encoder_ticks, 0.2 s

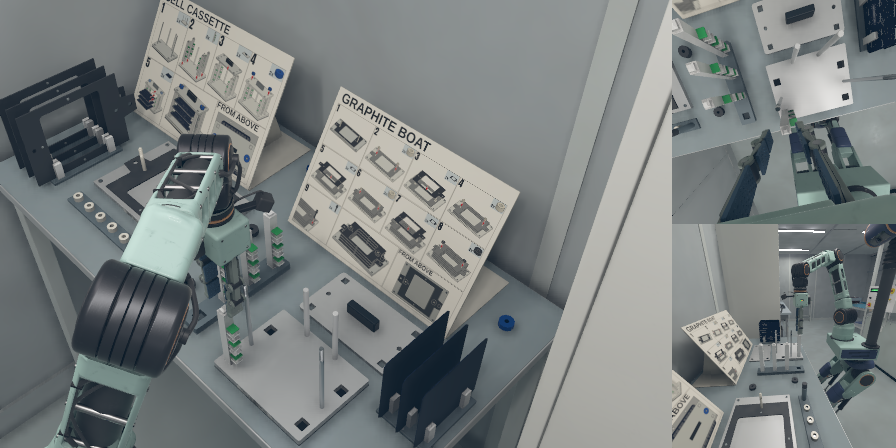R joints 62 21 105 117 -21 70 44, 335 169 187, -1 1 -100, 13 -99 -1, 42. Torso joints 324. Base. Camera -15 -565 1135, 44 56 -70, 79 -61 1
2754,2289,3240,3383,1807,2839,2549,42,324,0,0,2048

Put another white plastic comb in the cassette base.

2617,2254,3127,3288,1842,2884,2537,42,324,0,0,2048
